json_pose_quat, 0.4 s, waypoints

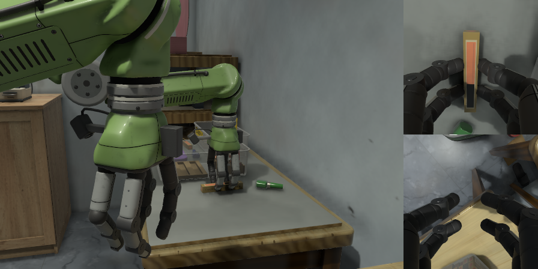R 389 -58 134, -1 0 -100, 17 99 0, 24, tips 18 -20 147, 18 20 147, -18 20 146, -18 -20 146. L 420 378 30, 0 0 -100, -48 88 0, 13, tips 19 14 146, 18 -15 146, -18 -14 146, -18 15 146. Base. Camera 533 -370 337, -21 95 -23, 97 22 1
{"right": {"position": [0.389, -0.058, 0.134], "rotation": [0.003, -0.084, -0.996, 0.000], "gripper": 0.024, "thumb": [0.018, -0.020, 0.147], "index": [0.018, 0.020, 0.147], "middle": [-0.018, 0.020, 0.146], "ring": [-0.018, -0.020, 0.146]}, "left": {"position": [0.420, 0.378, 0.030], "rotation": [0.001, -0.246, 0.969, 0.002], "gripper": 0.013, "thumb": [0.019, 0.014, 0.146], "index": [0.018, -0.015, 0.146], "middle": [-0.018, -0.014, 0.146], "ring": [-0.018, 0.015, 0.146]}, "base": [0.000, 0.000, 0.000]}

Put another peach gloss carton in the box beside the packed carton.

{"left": {"position": [0.420, 0.378, 0.086], "rotation": [0.001, -0.248, 0.969, 0.002], "gripper": 0.000, "thumb": [0.019, 0.010, 0.144], "index": [0.018, -0.008, 0.143], "middle": [-0.018, -0.007, 0.143], "ring": [-0.018, 0.007, 0.143]}}
